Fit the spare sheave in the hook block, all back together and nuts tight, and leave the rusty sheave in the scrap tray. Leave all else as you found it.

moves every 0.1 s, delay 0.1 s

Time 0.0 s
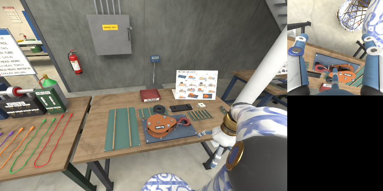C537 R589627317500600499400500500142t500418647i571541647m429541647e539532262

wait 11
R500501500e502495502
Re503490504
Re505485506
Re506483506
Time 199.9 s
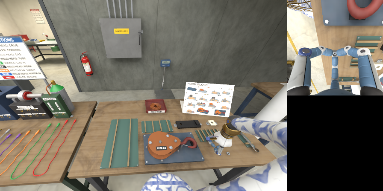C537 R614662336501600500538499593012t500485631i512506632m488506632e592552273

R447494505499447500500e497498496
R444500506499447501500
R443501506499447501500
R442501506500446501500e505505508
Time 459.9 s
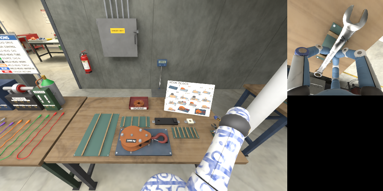C537 R650680368500600500600500500011t500477634i505506632m493506631e592585320

R500509500
hold
hold
hold
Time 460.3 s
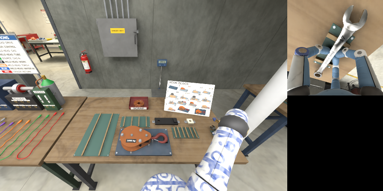C537 R650685368500600500600500500011t500477634i505506632m493506631e593587321

R500500500t500504498i497496498m503498498
Rt500501500i499500500m501500500
Rt500499500i501500500m499500500
Rt500498500i502500500m498501500
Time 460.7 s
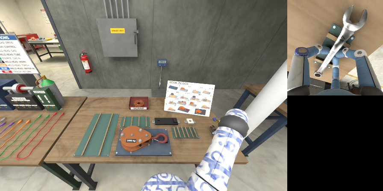C537 R650685368500600500600500500012t500477634i505507633m492507632e593587321

Rt500498499i502500499m498501499
Rt500497499i503501499m497501499
Rt500494499i513505499m490505500
Rt500495499i517507499m489505501
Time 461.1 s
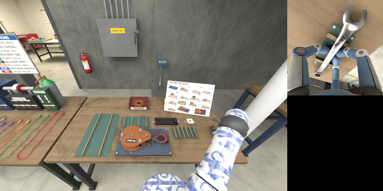C537 R650685368500600500600500500018t500473634i508508632m490508631e593587321

Rt500499499i512505500
Rt500503499i505502500m495501501
Rt500505500i501500501
hold
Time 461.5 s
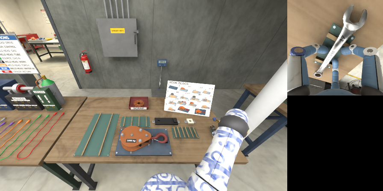C537 R650685368500600500600500500035t500472633i521513632m480512632e593587321

hold
Ri501499501
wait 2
R500495500
R500488500
